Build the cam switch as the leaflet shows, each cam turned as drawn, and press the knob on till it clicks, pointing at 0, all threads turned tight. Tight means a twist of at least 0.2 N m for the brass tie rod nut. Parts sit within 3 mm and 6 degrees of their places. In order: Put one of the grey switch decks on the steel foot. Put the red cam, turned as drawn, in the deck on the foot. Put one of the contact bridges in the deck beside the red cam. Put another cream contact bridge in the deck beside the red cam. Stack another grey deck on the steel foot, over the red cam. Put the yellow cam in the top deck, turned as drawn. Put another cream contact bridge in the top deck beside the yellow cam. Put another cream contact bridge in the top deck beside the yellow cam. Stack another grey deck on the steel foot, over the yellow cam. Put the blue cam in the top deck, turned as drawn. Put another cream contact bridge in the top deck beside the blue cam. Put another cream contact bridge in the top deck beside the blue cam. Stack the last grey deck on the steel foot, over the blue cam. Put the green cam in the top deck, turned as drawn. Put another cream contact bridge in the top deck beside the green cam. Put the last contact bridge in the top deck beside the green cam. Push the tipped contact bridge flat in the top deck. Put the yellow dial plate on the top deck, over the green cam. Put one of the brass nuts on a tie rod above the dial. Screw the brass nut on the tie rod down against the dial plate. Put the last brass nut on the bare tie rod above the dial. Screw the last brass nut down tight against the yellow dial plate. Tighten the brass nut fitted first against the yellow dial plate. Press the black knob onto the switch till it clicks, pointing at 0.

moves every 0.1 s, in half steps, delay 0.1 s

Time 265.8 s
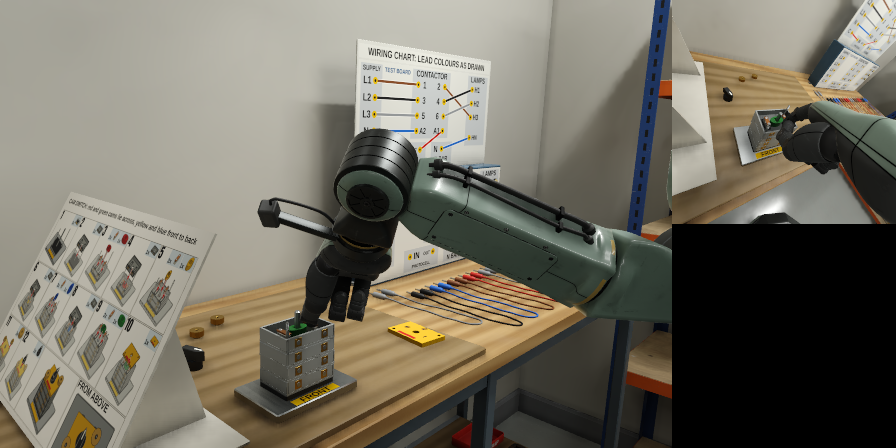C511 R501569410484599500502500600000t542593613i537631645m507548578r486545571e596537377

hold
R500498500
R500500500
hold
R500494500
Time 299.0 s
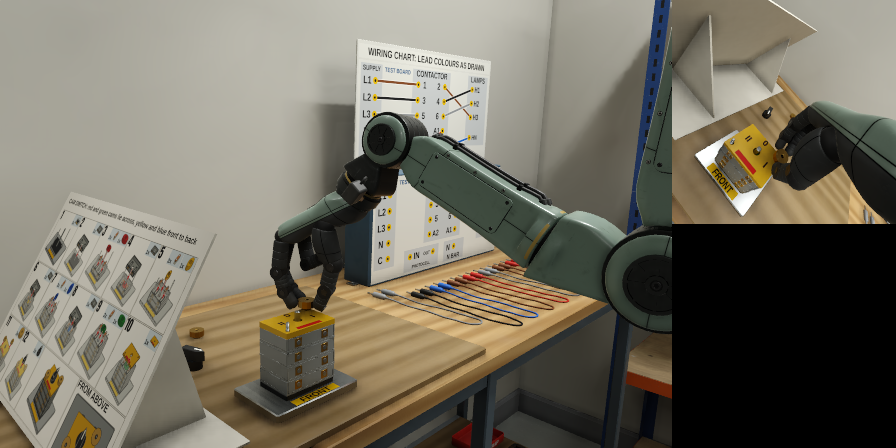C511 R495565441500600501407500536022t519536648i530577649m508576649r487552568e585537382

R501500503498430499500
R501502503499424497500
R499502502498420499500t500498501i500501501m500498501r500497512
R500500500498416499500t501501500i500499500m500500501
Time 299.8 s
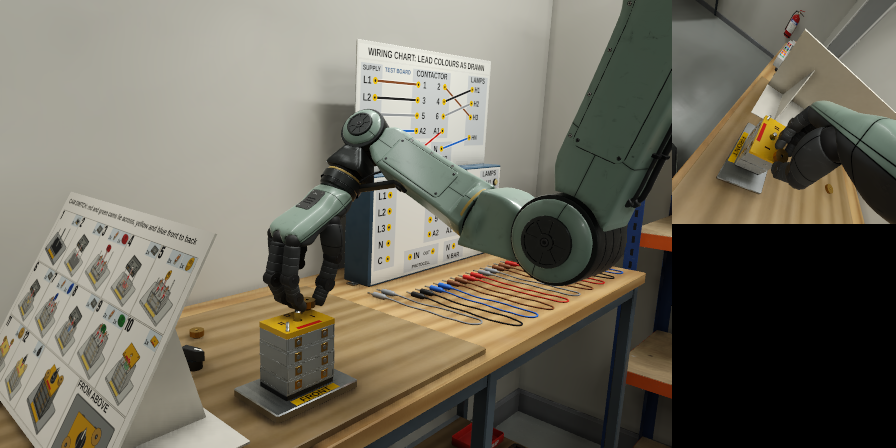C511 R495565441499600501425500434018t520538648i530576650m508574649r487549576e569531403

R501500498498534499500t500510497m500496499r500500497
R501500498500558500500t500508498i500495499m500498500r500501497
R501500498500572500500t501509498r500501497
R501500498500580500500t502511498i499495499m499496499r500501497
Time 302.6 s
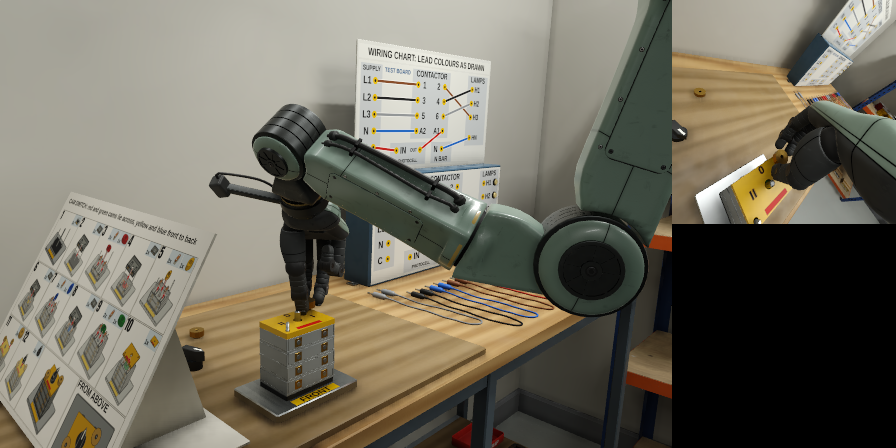C511 R494565440500600501526499597024t519534649i531578650m508577650r487551568e568535384

R502500501500460500500r500500501
R502502501500442500500m500501500r500498506
R503500499500432500500r500499506
R503500499500428500500r500499506
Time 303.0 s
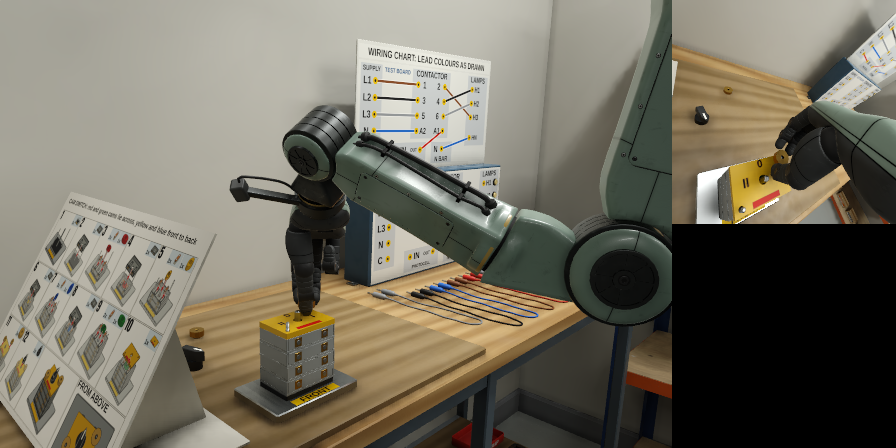C511 R494565441501600500491500600025t519534649i531578650m508578650r487550571e576536382

R502500501499428502500i500501500r500499505
R502500501499432502500r500499505
R500500500500434500500t500499500
R500500500500436500500r500500502
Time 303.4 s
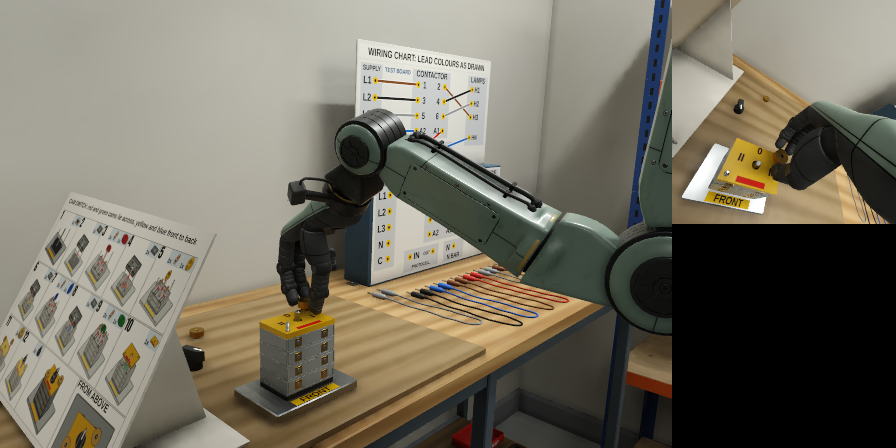C511 R495565441501600500442500581025t519534649i531579650m508578650r487549578e586537380

R502500501499438502500
R502500501499438502500
R501500503499438502500r500500501
R499500502500436500500
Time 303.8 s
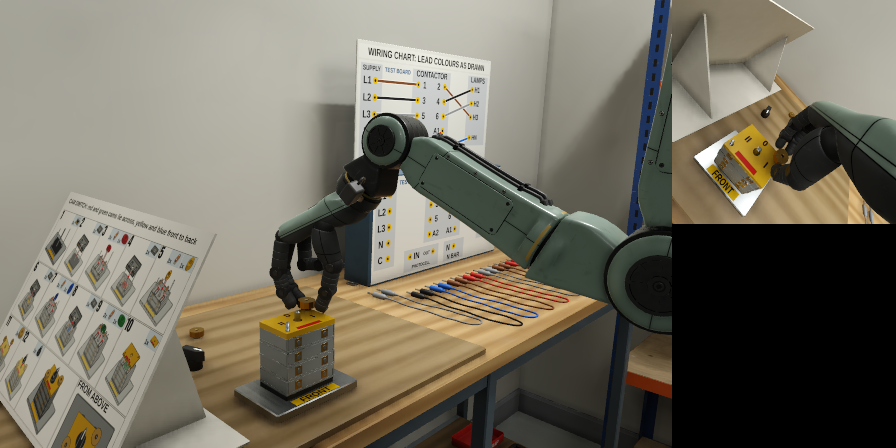C511 R495565441500600501411500545026t519533649i531579650m508578650r487549579e587537380

R500500500500434500500
R499500502498428499500
R501500503498424499500t500501500
R501500503498418499500t500504500i500496500m500496500
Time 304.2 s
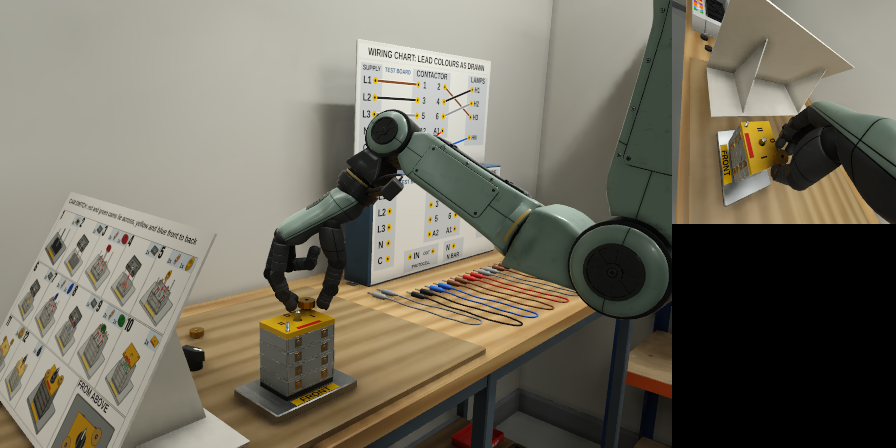C511 R495565441500600501401500487026t519533649i531579650m508578650r487549580e579536390

R502500501498414499500t500505500
R499500502498422499500t500501500i500499500m500499500
R499500502499436497500t501504499i499499499m500499499r500500499
R500500500499470497500t501510497i499496498m500497498r500500496
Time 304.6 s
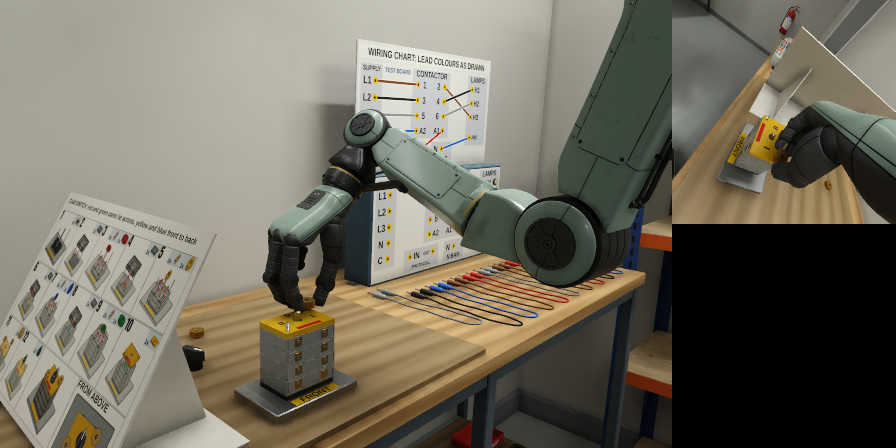C511 R495565441499600500421500439021t519536649i531577650m508576650r487549580e571533400

R501500498498508499500t501515496i499493498m500494498
R501500498500540500500t501513496r500500496
R501498498500562500500r500500497
R501500498500574500500i499493499r500500497
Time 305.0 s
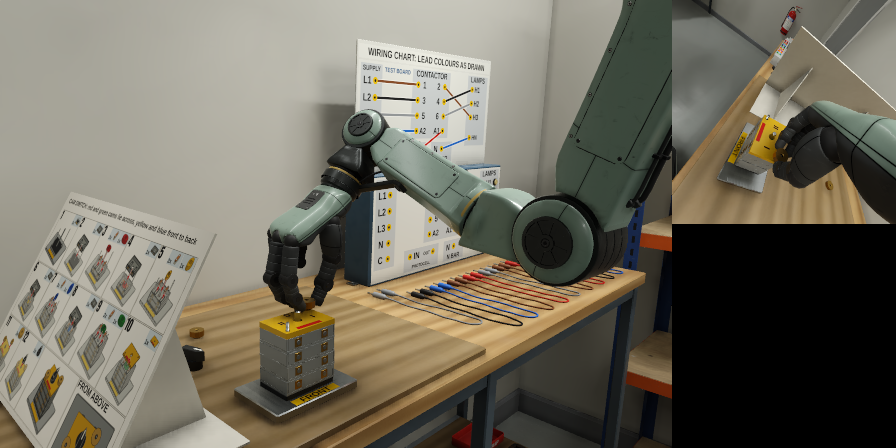C511 R495565441500600500414500448017t518539648i531576649m508574649r487549575e571532401

R501500498500582500500m500495498r500500497
R499500497503582499500t503512497i499493498r500501497
R499500497503576499500
R499500497502570501500r500501497
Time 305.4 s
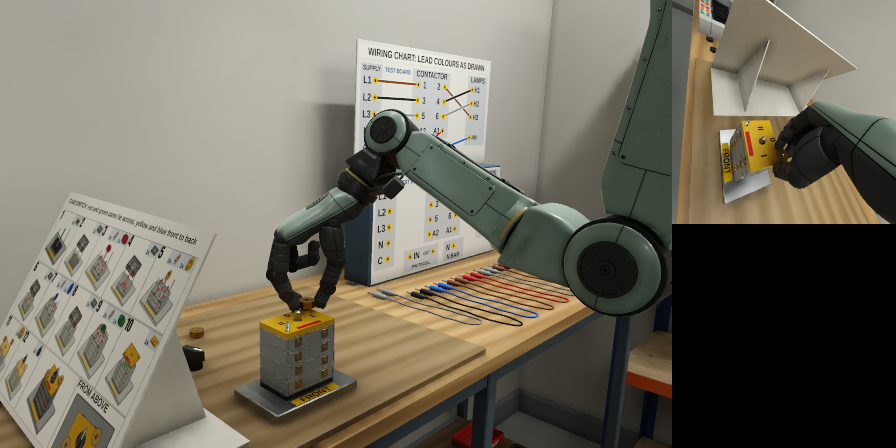C511 R495565441501600500400501505017t518539648i531575650m508573649r487550571e581536388

R499500497502568501500
R499500497502566501500t504513496r500501497
R499500497502566501500
R498500499502566501500
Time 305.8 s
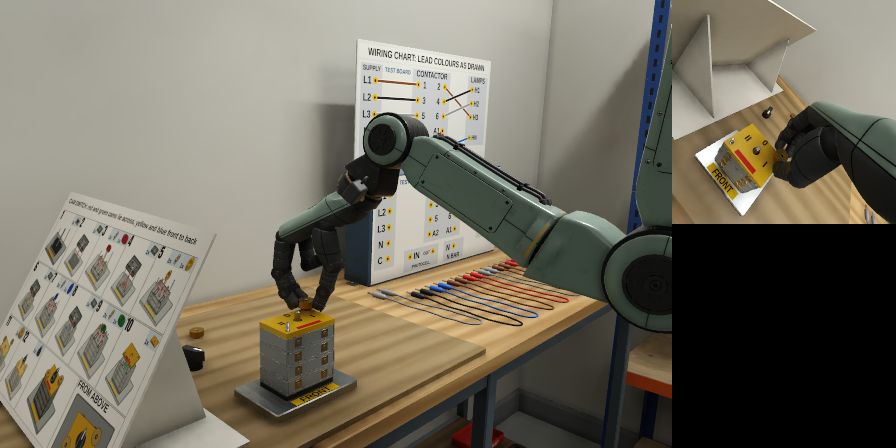C511 R495565441500600500419500558016t519539648i531575649m508573649r487551568e587537380

R498500499502564501500
R498498499500564500500
R496498500501568498500
R496500500501572498500
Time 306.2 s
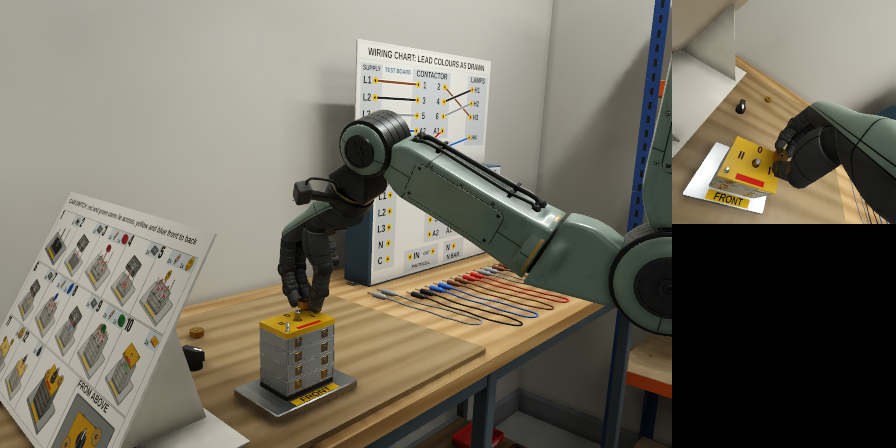C511 R495565440500600499450500587016t519539648i531575649m508573648r487551567e587537379

R496500500502572501500
R497498501502572501500
R497498501501570498500t503511497i499495499m500497499r500501500
R496498503501556498500t501505499i500498500m500499500
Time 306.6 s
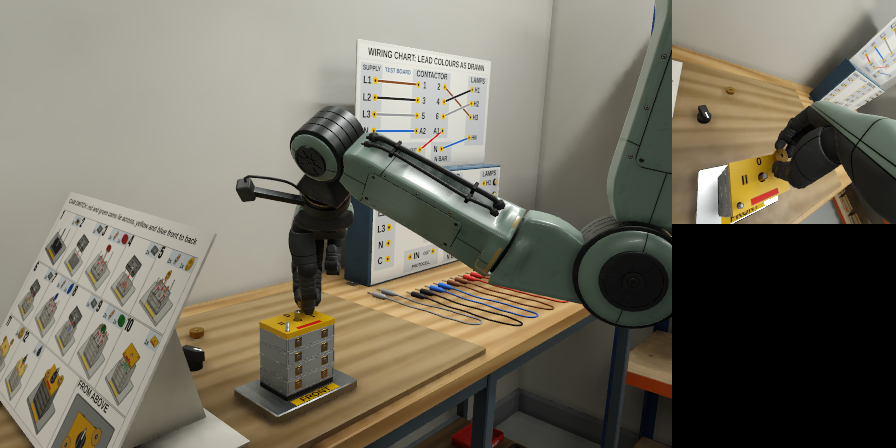C511 R495565440499600500501500600017t519539648i531575649m508573648r487551567e577536382

R496498503501538498500t500499500i500501500m500501500r500499500
R497498501500522500500r500499500
Rt501500500i500501500
Rt501500500i500501500m500501500
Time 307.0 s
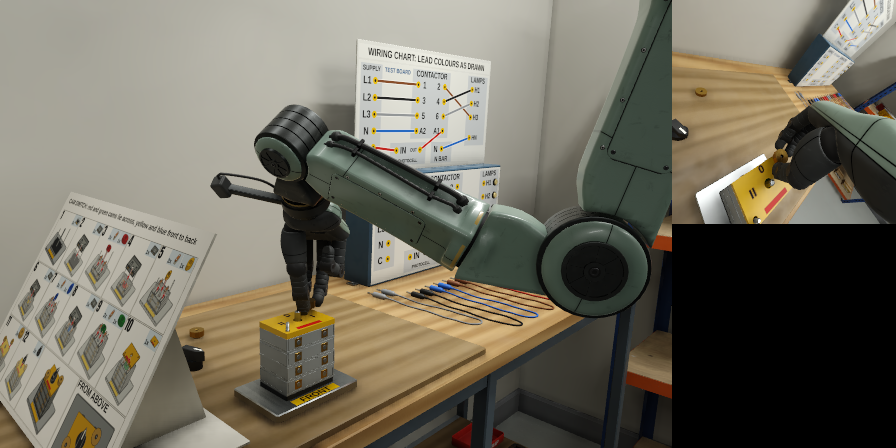C511 R495565440500600500526500597020t518536648i531576650m508574649r487551567e569535384

Rt501500500i500501500
R499500502m500501500
R499500502500490500500
R500500500500474500500t501500499
R502502501500456500500t502501499
